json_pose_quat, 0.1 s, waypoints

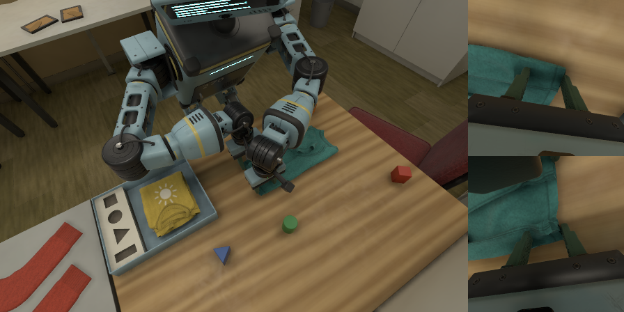R 445 -96 768, 17 8 -98, -8 -99 -10, 51. L 547 -106 773, -4 9 -100, -5 -99 -9, 54. Base. Camera 813 -335 1456, -51 25 -83, 52 85 -6
{"right": {"position": [0.445, -0.096, 0.768], "rotation": [0.046, -0.995, 0.045, -0.082], "gripper": 0.051}, "left": {"position": [0.547, -0.106, 0.773], "rotation": [0.044, -0.998, 0.027, 0.020], "gripper": 0.054}, "base": [0.000, 0.000, 0.000]}

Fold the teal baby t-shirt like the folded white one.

{"right": {"position": [0.445, -0.096, 0.767], "rotation": [0.041, -0.995, 0.043, -0.082]}, "left": {"position": [0.548, -0.106, 0.765], "rotation": [0.043, -0.999, 0.026, 0.019]}}
